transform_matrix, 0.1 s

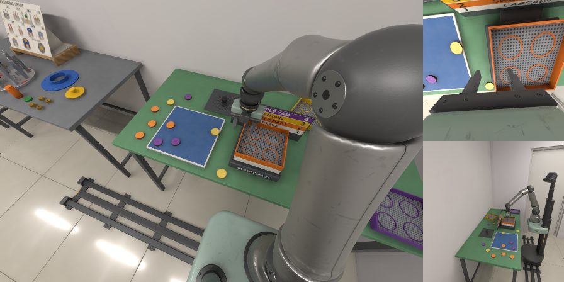R 440 205 163, -1 0 -100, 0 -100 0, 58. Base. Camera -1 175 687, 53 20 -83, 36 -93 0
matrix: 1.000 0.001 -0.007 0.440 0.001 -1.000 -0.003 0.205 -0.007 0.003 -1.000 0.163; gripper: 0.058
base: 0.000 0.000 0.000

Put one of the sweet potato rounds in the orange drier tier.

base: 0.000 0.005 0.000
